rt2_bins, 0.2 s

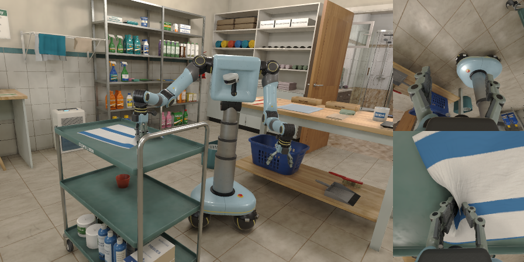R 512 -542 817, -1 -2 -100, -61 -79 2, 15. L 450 242 686, -23 0 -97, 0 -100 0, 104. Camera 1790 -270 1233, -96 2 -27, 0 100 6

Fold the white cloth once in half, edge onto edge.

0 128 128 128 127 129 128 238 128 128 128 128 128 128 0
